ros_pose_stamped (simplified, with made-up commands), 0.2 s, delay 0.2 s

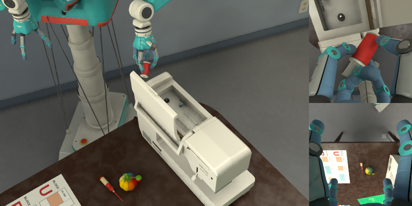R 418 8 482, 0 0 -100, 0 100 0, 126, tips 0 -73 123, 72 0 123, 0 72 123, -72 0 123. L 389 435 396, 32 9 -94, 94 -17 31, 9, tips 0 40 123, 18 0 125, 0 17 79, -18 0 125. Camera 1532 758 1595, -62 -17 -77, -19 98 -6
right_pose: {position: {x: 0.4183, y: 0.0081, z: 0.4822}, orientation: {x: -0.002, y: -1.000, z: -0.001, w: 0.001}}
right_gripper: {position: 0.1261}
right_thumb: {thumb_x: 0.0000, thumb_y: -0.0726, thumb_z: 0.1232}
right_index: {index_x: 0.0724, index_y: 0.0000, index_z: 0.1233}
right_middle: {middle_x: 0.0000, middle_y: 0.0724, middle_z: 0.1233}
right_ring: {ring_x: -0.0724, ring_y: 0.0000, ring_z: 0.1233}
left_pose: {position: {x: 0.3887, y: 0.4347, z: 0.3962}, orientation: {x: 0.748, y: 0.641, z: 0.153, w: 0.073}}
left_gripper: {position: 0.0091}
left_thumb: {thumb_x: 0.0000, thumb_y: 0.0396, thumb_z: 0.1234}
left_index: {index_x: 0.0182, index_y: 0.0000, index_z: 0.1246}
left_middle: {middle_x: 0.0000, middle_y: 0.0171, middle_z: 0.0792}
left_ring: {ring_x: -0.0185, ring_y: 0.0000, ring_z: 0.1245}

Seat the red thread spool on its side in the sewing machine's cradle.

right_pose: {position: {x: 0.4190, y: 0.0081, z: 0.4819}, orientation: {x: -0.002, y: -1.000, z: -0.001, w: 0.001}}
left_pose: {position: {x: 0.4418, y: 0.5310, z: 0.3709}, orientation: {x: 0.552, y: 0.796, z: 0.231, w: 0.088}}
left_gripper: {position: 0.0089}
left_index: {index_x: 0.0006, index_y: 0.0000, index_z: 0.1159}
left_middle: {middle_x: 0.0000, middle_y: 0.0172, middle_z: 0.0789}
left_ring: {ring_x: -0.0009, ring_y: 0.0000, ring_z: 0.1159}
